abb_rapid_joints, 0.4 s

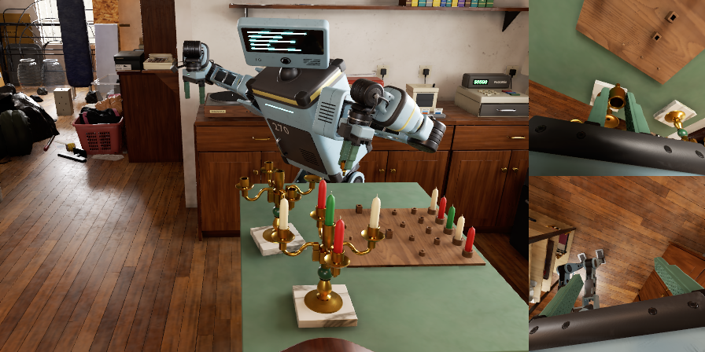R joints 157 84 -91 127 -63 115 -130, 320 -388 234, 0 0 -100, 0 -100 0, 110. L joints -46 85 108 108 100 -107 -2, 374 532 222, 22 -8 -97, 29 96 -1, 24. Torso joints 367. Base. Camera 1362 1376 702, -58 -72 -38, -78 63 1
T_ROB_R: MoveAbsJ [157.2,83.5,-90.8,127.4,-62.8,115.3,-129.9], vmax, fine, tool0;
T_ROB_R: g_MoveTo 110.0;
T_ROB_L: MoveAbsJ [-46.1,84.5,107.6,108.0,100.3,-106.7,-1.6], vmax, fine, tool0;
T_ROB_L: g_MoveTo 24.5;
Set_torso [366.9];
Set_base [0.0,0.0,0.0];

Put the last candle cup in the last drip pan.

T_ROB_R: MoveAbsJ [157.2,83.6,-90.8,127.5,-62.8,115.3,-129.8], vmax, fine, tool0;
T_ROB_L: MoveAbsJ [-43.5,100.4,105.6,93.6,98.6,-107.7,-9.7], vmax, fine, tool0;
T_ROB_L: g_MoveTo 0.5;
Set_base [-0.1,0.0,0.0];
